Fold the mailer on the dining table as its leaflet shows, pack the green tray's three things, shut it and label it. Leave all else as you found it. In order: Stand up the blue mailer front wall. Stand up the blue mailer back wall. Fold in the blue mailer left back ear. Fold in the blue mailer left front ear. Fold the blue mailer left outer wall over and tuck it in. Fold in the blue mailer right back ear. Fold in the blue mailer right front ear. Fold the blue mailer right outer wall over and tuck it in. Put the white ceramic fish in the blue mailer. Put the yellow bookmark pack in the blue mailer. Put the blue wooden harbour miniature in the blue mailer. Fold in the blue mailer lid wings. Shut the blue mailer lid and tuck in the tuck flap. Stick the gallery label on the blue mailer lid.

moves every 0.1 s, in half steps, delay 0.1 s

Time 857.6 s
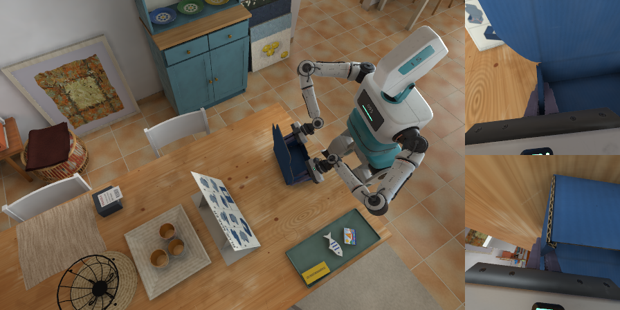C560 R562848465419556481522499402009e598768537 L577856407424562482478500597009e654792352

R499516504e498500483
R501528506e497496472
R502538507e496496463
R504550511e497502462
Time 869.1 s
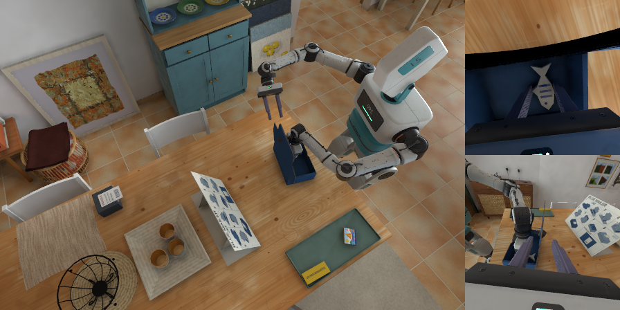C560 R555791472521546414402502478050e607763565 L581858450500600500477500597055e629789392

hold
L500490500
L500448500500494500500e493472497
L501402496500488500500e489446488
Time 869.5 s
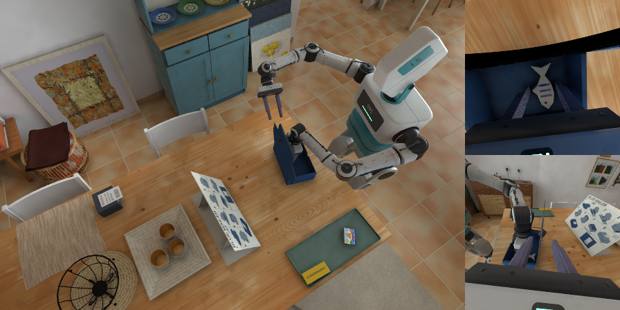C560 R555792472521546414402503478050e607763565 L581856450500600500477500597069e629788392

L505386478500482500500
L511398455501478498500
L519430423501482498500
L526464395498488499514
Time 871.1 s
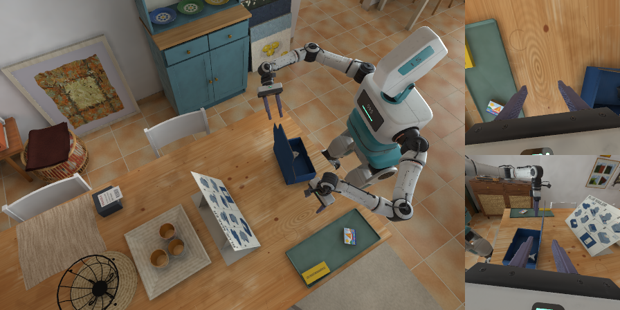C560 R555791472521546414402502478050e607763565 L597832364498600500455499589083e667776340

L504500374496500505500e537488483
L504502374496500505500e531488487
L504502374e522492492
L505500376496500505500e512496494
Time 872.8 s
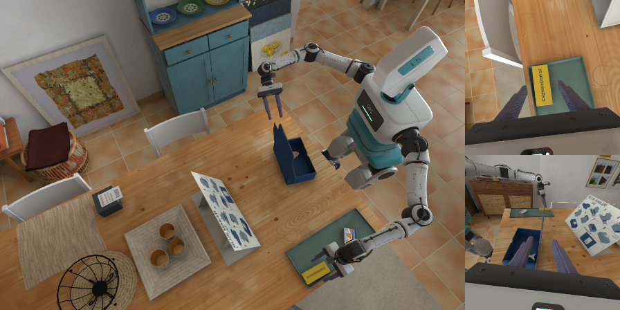C560 R555791472521546414402502478050e607763565 L596844292470594485455500589083e684777333

L488554490500502500500
L489556491
L494540495
L498522499
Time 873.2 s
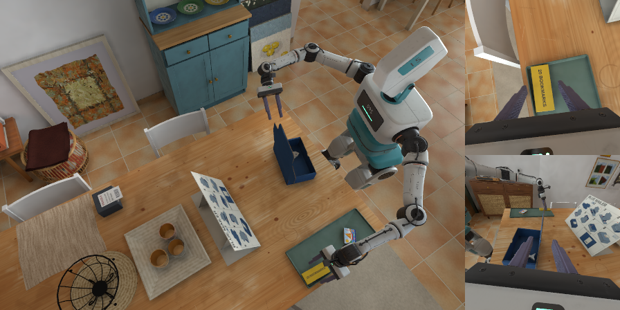C560 R555792472521546414402503478050e607763565 L594852290470594485456500590083e680780335

L500508500500500500497
hold
L500500503500500500497
L494500513
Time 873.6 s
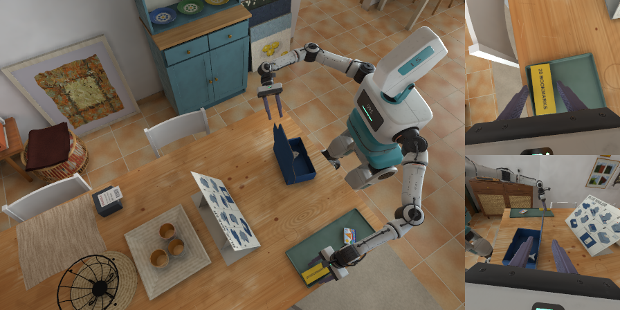C560 R555791472521546414402502478050e607763565 L594855290470594485456500590077e680781335

L488500524500500500497
L491504518
L497510507500500500497
hold
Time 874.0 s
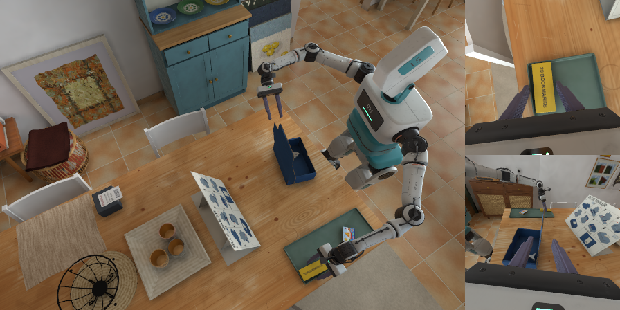C560 R555792472521546414402502478050e607763565 L592855293470594485456500590071e680782335

L500502500
hold
L500500500500500500497
hold
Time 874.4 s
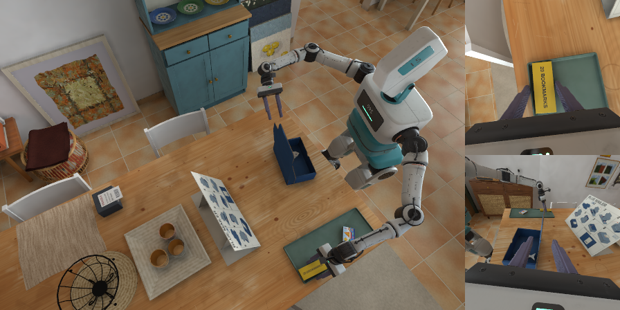C560 R555791472521546414402502478050e607763565 L592856294470594485456500590068e680782335

L500500500500500500497
hold
L500500500500500500497
hold
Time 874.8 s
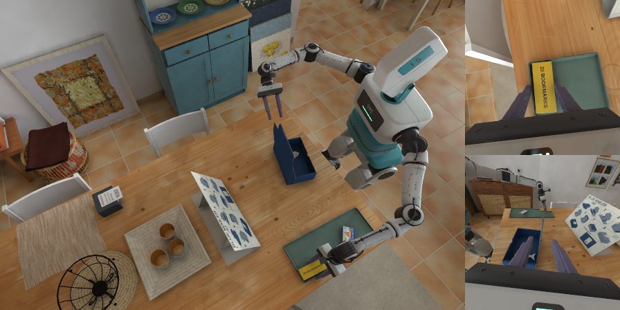C560 R555791472521546414402502478050e607763565 L592856293470594485456500590062e680782335

L500500500500500500497
hold
L500500500500500500497
hold
L500500500502500501497
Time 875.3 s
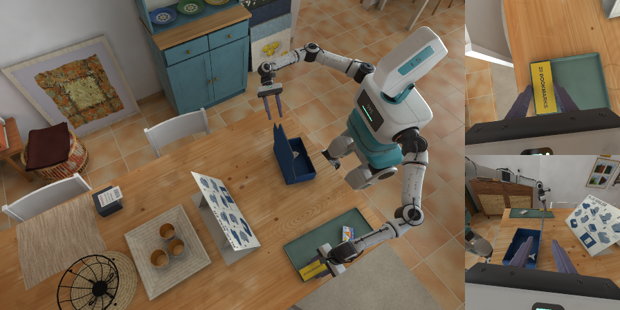C560 R555791472521546414402502478050e607763565 L592856293470594485456500590057e680782335

L500500500502500501497
L500500500500500500497
L500500500500500500497
L500500500500500500497
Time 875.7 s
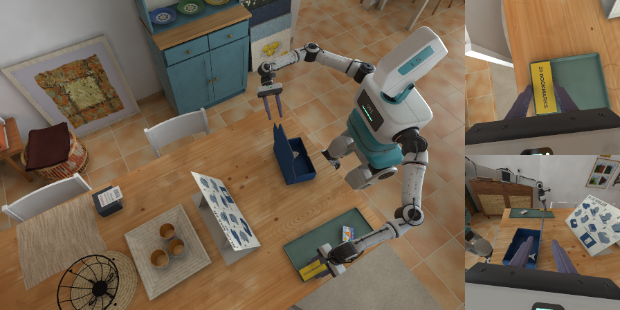C560 R555791472521546414402502478050e607763565 L592856293470594485456500590056e680782335

L500500500500500500497
L500500500500500500497
L500500500500500500497
L500500500500500500497
L500500500500500500497
L500500500500500500497
L500500500500500500497
L500500500500500500497
hold
L500500500500500500497
hold
L500500500500500500497
L500500500500500500497
L500500500500500500497
L500500500500500500497
L500500500500500500497
L500500500500500500497
L500500500500500500497
L500500500500500500497
L500500500500500500497
L500500500500500500497
L500500500500500500497
L500500500500500500497
L500500500500500500497
L500500500500500500497
L500500500500500500497
L500500500500500500497
L500500500500500500497
L500500500500500500497
L500500500500500500497
L500500500500500500497
L500500500500500500497
L500500500500500500497
L500500500500500500497
L500500500500500500497
L500500500500500500497
L500500500500500500497
L500500500500500500497
L500500500500500500497
L500500500500500500497
L500500500500500500497
L500500500500500500497
L500500500500500500497
L500500500500500500497
L500500500500500500497
L500500500500500500497
L500500500500500500497
L500500500500500500497
L500500500500500500497
L500500500500500500497
L500500500500500500497
L500500500500500500497
L500500500500500500497
L500500500500500500497
L500500500500500500497
L500500500500500500497
L500500500500500500497
L500500500500500500497
L500500500500500500497
L500500500500500500497
L500500500500500500497
L500500500500500500497
L500500500500500500497
L500500500500500500497
L500500500500500500497
L500500500500500500497
L500500500500500500497
L500500500500500500497
L500500500500500500497
L500500500500500500497
L500500500500500500497
L500500500500500500497
L500500500500500500497
L500500500500500500497
L500500500500500500497
L500500500500500500497
L500500500500500500497
L500500500500500500497
L500500500500500500497
hold
L500500500500500500497
L500500500500500500497
L500500500500500500497
L500500500500500500497
L500500500500500500497
L500500500500500500497
L500500500500500500497
L500500500500498500497
L500500500500498500497
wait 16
L506500492502498501500
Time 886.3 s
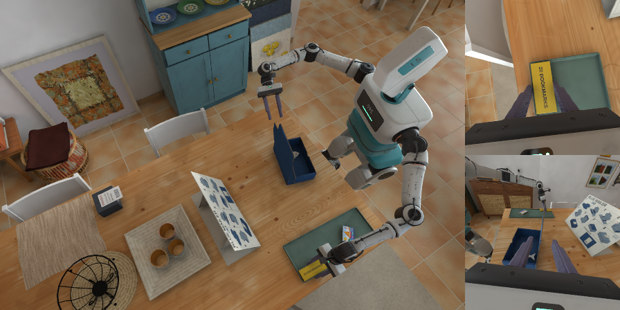C560 R555791472521546414402502478050e607763565 L592856293470594485456500590056e680782335

L515500484502494501500
L519500480500494500500
L517500483500494500510
L510500490
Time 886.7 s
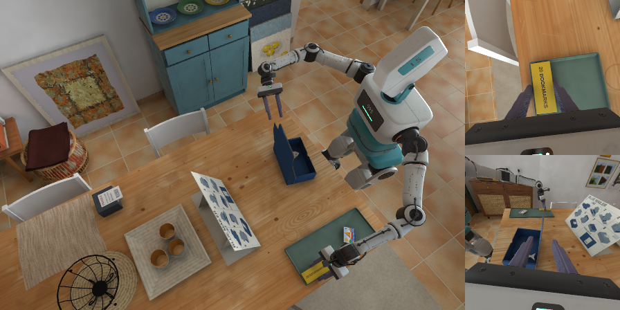C560 R555791472521546414402502478050e607763565 L595856290470594484453500588056e681782335

hold
L500500500
L500498500
L500486500
L500476500
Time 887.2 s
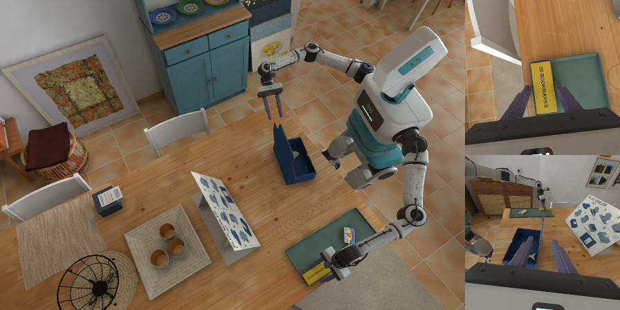C560 R555792472521546414402503478050e607763565 L596856290470594484452500588066e682782335

L497486503
L495502506
hold
L497504503
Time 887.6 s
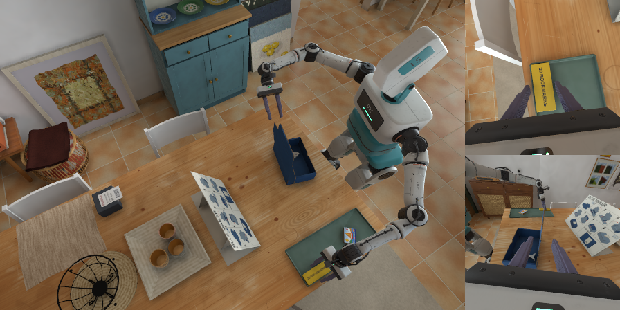C560 R555791472521546414402502478050e607763565 L596854290470594484452500588066e682781335

L495500509
L491500518
L488500521
L488500521
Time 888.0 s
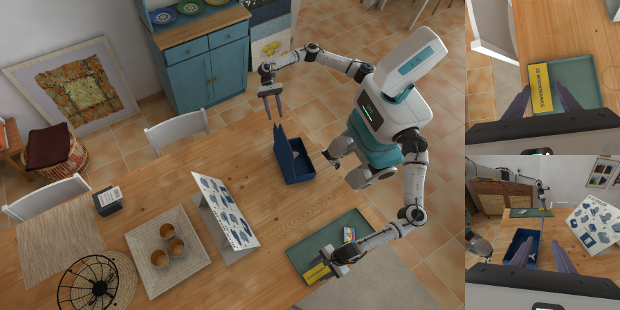C560 R555791472521546414402502478050e607763565 L594854292470594484452500588066e682781335

L493500515
hold
hold
hold
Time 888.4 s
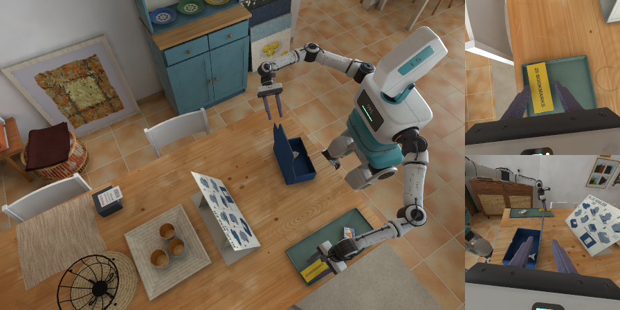C560 R555791472521546414402502478050e607763565 L593854295470594484452500588066e682781335

hold
L499508502
L499516502500500500497
L499512502
L499504502
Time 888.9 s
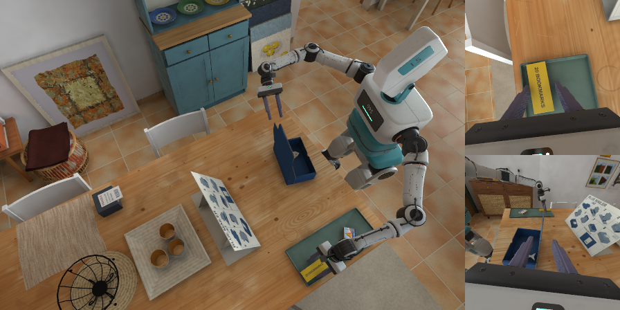C560 R555792472521546414402502478050e607763565 L593856295470594484452500588065e682782335

L499500502500500500497
hold
L500500500500500500497
hold
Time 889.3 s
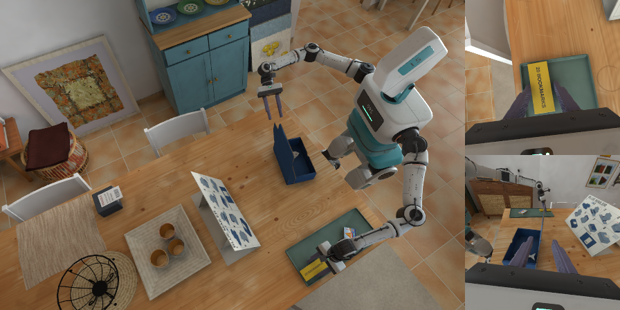C560 R555791472521546414402502478050e607763565 L593856296470594484452500588057e681782335

L500500500500500500497
hold
L500500500500500500497
hold
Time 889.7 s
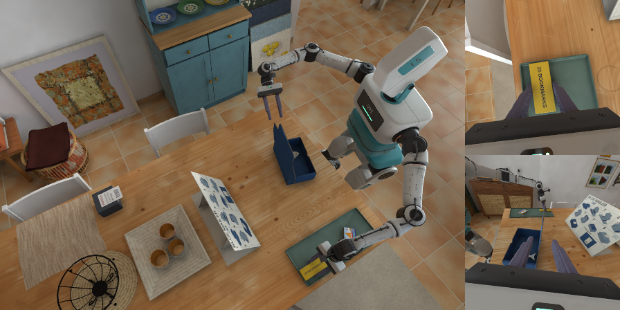C560 R555791472521546414402502478050e607763565 L593856296470594484452500588052e681782335

L500500500500500500497
hold
L500500500500500500497
L500500500500500500497
L500500500500500500497
L500500500500500500497
L500500500500500500497
L500500500500500500497
L500492500500500500497
L500448503501500498497e504478495
L505402509503500493497e499460494
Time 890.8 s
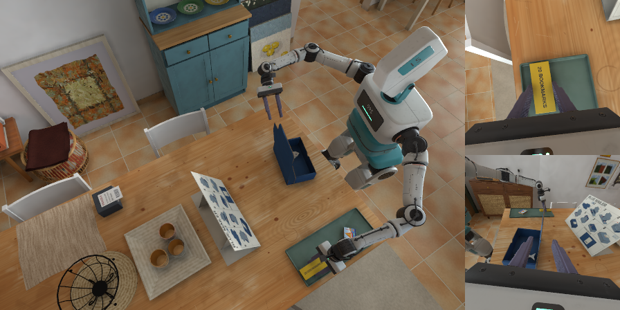C560 R555792472521546414402503478050e607763565 L593855296471594484452500588051e681782335

L518390535511500480497
L528408564518502468497
L524438594517502470497
L518464615512500479497
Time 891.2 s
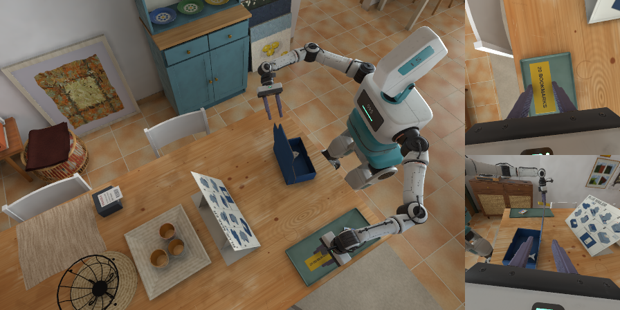C560 R555792472521546414402503478050e607763565 L597833305486599492452500588051e678774335

L513480624506500487497
L510486627505500491497e501494498
L508490627505500494497
L506490626505500494497
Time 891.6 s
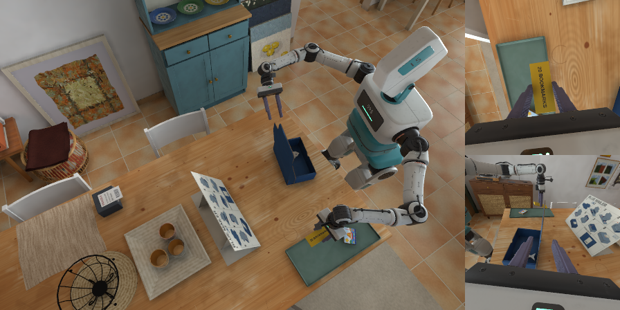C560 R555792472521546414403503478050e607763565 L599829332495600496452501588051e677773335

L506490629505502494497
L504490629505502494497
L499490628504502498497
L495492627502504501500
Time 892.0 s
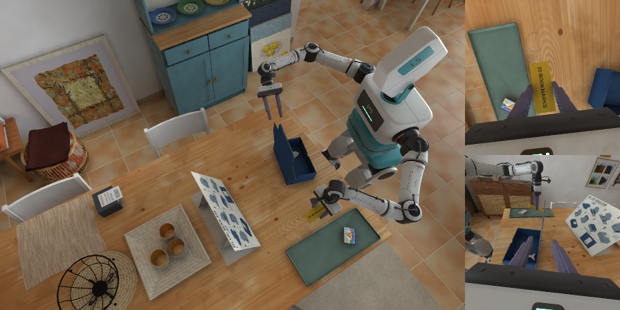C560 R555791472521546414402503478050e607763565 L600826359498600498453501588051e673773336

L487494624501506506500e449502525
L480494623498510509497e445502530
L474494621497512513497e439502538
L471498621497512513497e436506544
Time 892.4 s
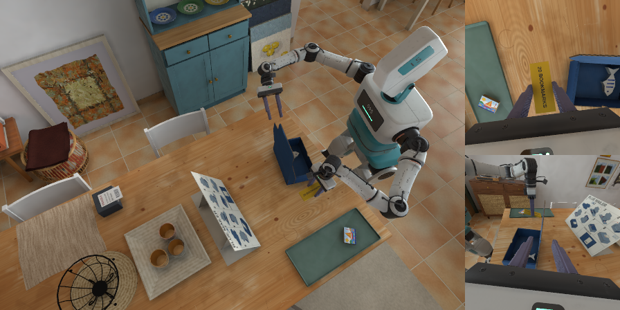C560 R555791472521546414402502478050e607763565 L597825386493600497458500591051e662774342

L470498620496512515497e432504553
L469500621495512516497e431502560
L470510620496514517497e437504562
L472526611496514517497
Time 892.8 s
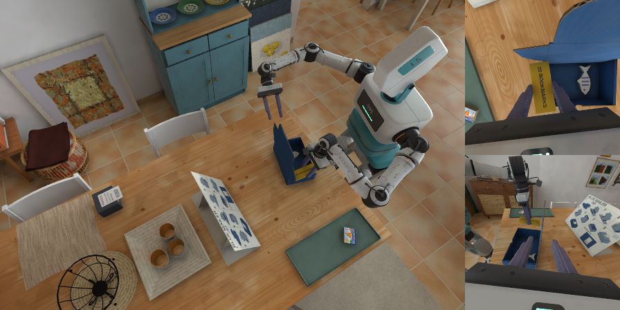C560 R555792472521546414402503478050e607763565 L591825412481598494467499594051e647775354

L476560586495512516497
L483592559496510515497
L490608528497508510497
L497606507498506509497
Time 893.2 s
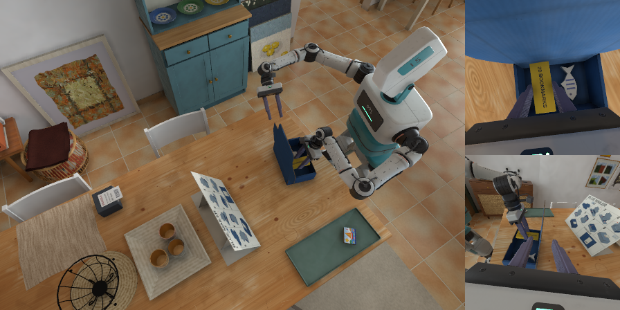C560 R555791472521546414402502478050e607763565 L586840429470595492475500597051e638781366

L500584497499504504497
L503558497499502502497
L501530498500500500497
L500510500500500500514
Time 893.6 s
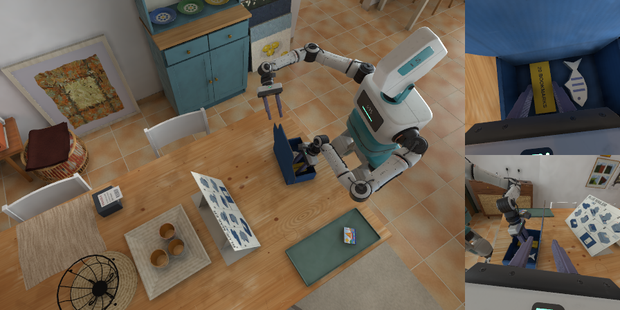C560 R555791472521546414402502478050e607763565 L586856430467594492477500597051e640790367

hold
hold
hold
hold
hold
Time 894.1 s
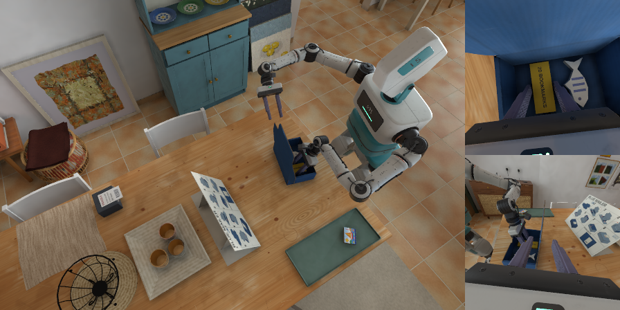C560 R555791472521546414402502478050e607764565 L586856430467594492477500597065e640791367

L500492500501502498500e500490497
L503448500502508491500e492462494
L507402498502518481500
L513388477500528472500
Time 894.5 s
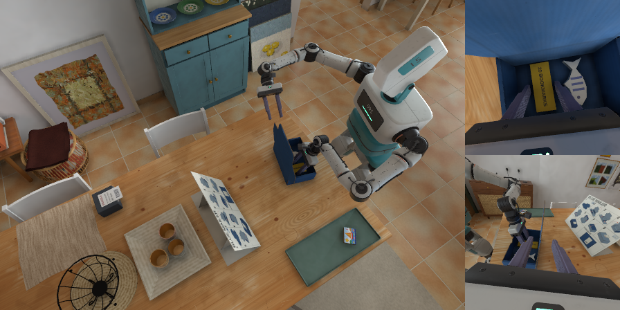C560 R555791472521546414402502478050e607763565 L586852429469595493480500598065e640788366

L523402452501534464500
L539434423502530468500
L553468399502520478540
L562492388501514486540
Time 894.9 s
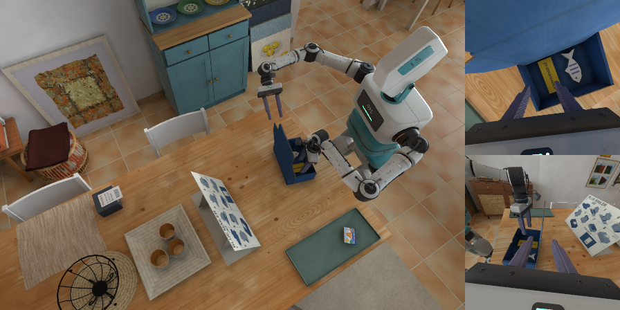C560 R555792472521546414402503478050e607763565 L591832420490599499502501600065e641776360

L564504390500510490540
L564508390499508492540e592494431
L565506391498506493540e596488439
L567506392499504494526
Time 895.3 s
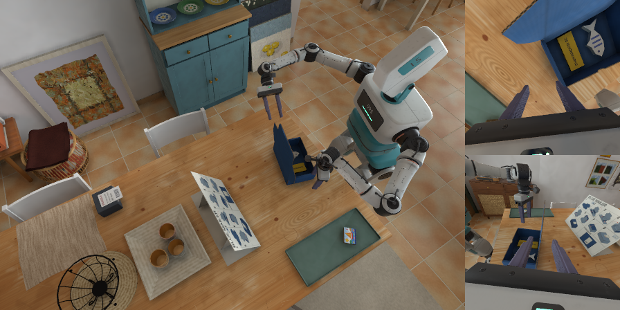C560 R555792472521546414402503478050e607763565 L605831395498600500511500599082e660775343

L568508393500504497500
L570508395
L570508395498502499500
L568506393498504499500
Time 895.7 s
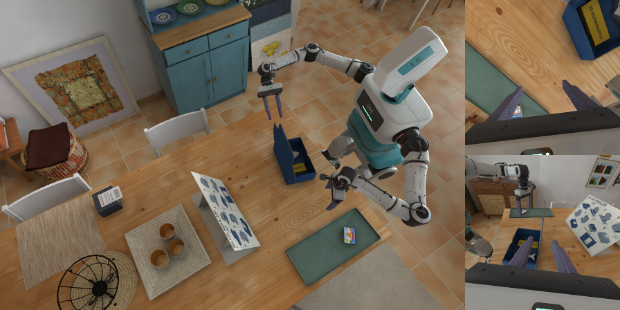C560 R555791472521546414402503478050e607763565 L620833372499600501514499599105e684773333

L570508395
L570510395498502499500
L567518398498504499500
L555544416
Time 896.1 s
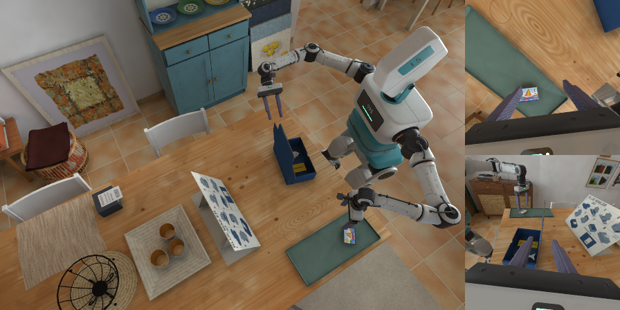C560 R555791472521546414402502478050e607763565 L635834349500600500516500599108e708768331

L541566440500502500500
L522548466
L507516488
hold
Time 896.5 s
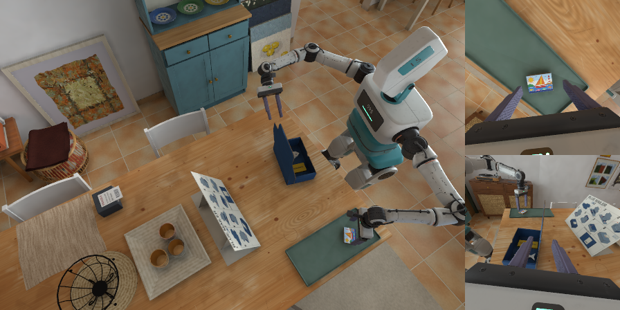C560 R555792472521546414402503478050e607763565 L644845335500600501518499598108e718765333

hold
L503526497498500499497
L503550493500500500497
L502558494500500500500
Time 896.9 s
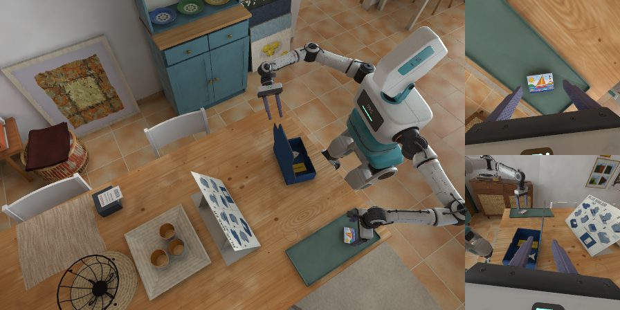C560 R555791472521546414402502478050e607763565 L644847335500600500518500598108e718765333

L501548498
L502528501
L501510498500500500497
hold
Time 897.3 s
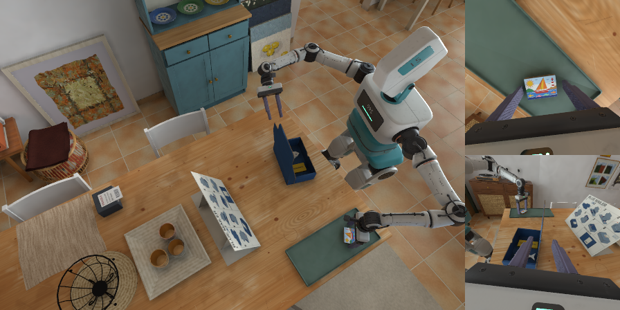C560 R555791472521546414402502478050e607763565 L645857334500600500518500598105e716767332

L500500500500500500497
hold
L500498500500500500497
hold
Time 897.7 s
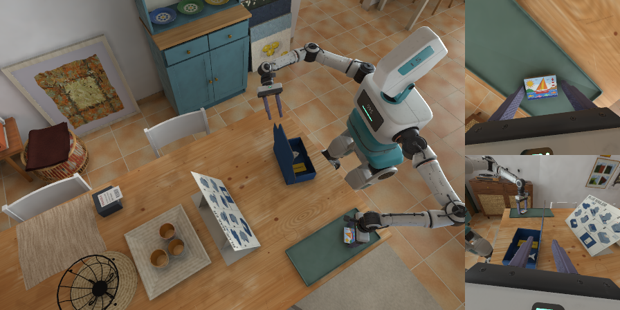C560 R555791472521546414402502478050e607763565 L645857334500600500518500598099e716767332

L500500500500500500497
hold
L500500500500500500497
hold
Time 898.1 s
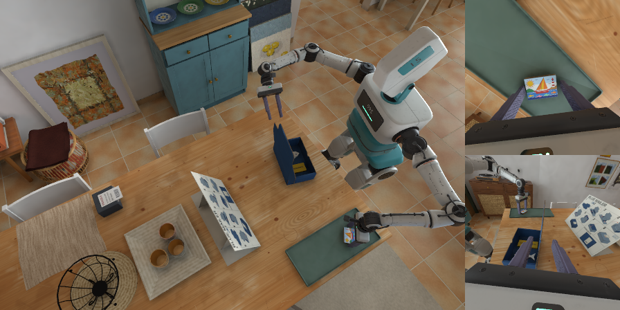C560 R555791472521546414402502478050e607763565 L645857334500600500518500598093e716767332

L500500500500500500497
hold
L500500500500500500497
hold
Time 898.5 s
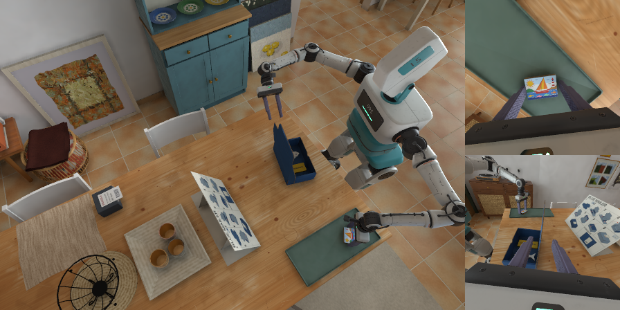C560 R555791472521546414402502478050e607763565 L645857334500600500518500598087e716767332

L500500500500500500497
hold
L500500500500500500497
hold
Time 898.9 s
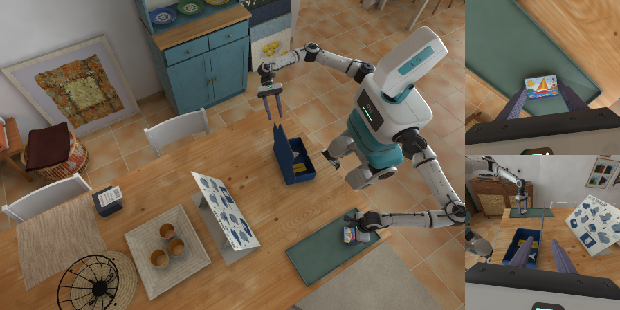C560 R555791472521546414402502478050e607763565 L645857334500600500518500598081e716767332

L500500500500500500497
hold
L500500500500500500497
L500500500500500500497
L500500500500500500497
L500500500500500500497
L500500500500500500497
L499492502500500500497
L490450512500498500497
L476408527500498500497
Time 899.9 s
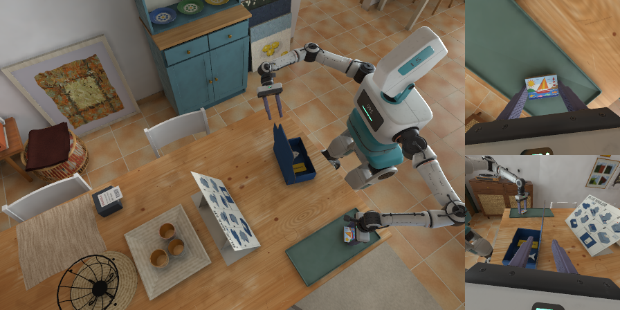C560 R555792472521546414402503478050e607763565 L645855334501600500518500598078e716767332

L457404550500496500497
L440426575500492500497
L425452589500490500497e411522489
L420468595500490500497e394520497
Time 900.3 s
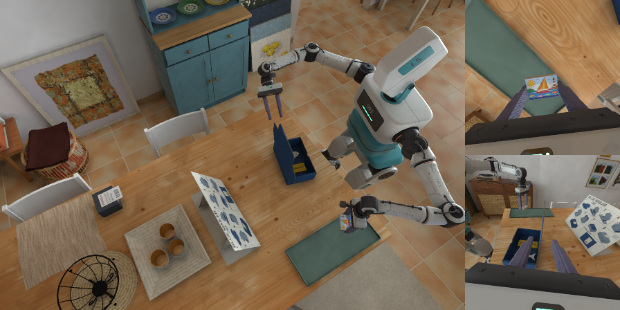C560 R555791472521546414402502478050e607763565 L634837347500600500513500599078e710768331

L419476597500490500497e384520506
L422482599501490498497e385520515
L426486604503490500497e383514526
L430488608502488501497e391508533
